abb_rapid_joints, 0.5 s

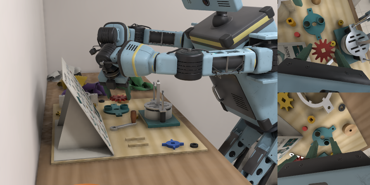R joints 125 36 -87 89 95 -96 -89, 560 -195 135, -1 1 -100, -60 -80 0, 40. L joints 119 7 -86 54 117 -88 99, 571 -22 116, -31 -39 -87, -78 62 0, 75. Torso joints 371. Base. Camera 1023 1486 536, -33 -91 -25, -94 34 -1
T_ROB_R: MoveAbsJ [124.7,35.9,-86.8,89.0,94.8,-96.4,-89.4], vmax, fine, tool0;
T_ROB_R: g_MoveTo 39.6;
T_ROB_L: MoveAbsJ [119.3,7.1,-85.9,54.3,117.0,-88.4,99.0], vmax, fine, tool0;
T_ROB_L: g_MoveTo 74.9;
Set_torso [370.5];
Set_base [0.0,0.0,0.0];

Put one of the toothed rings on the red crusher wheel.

T_ROB_R: MoveAbsJ [121.2,38.5,-88.6,75.0,90.6,-92.7,-130.3], vmax, fine, tool0;
T_ROB_L: MoveAbsJ [126.7,4.4,-84.8,57.6,122.3,-108.6,75.0], vmax, fine, tool0;
T_ROB_L: g_MoveTo 64.9;
Set_torso [371.3];
Set_base [0.1,0.2,0.0];
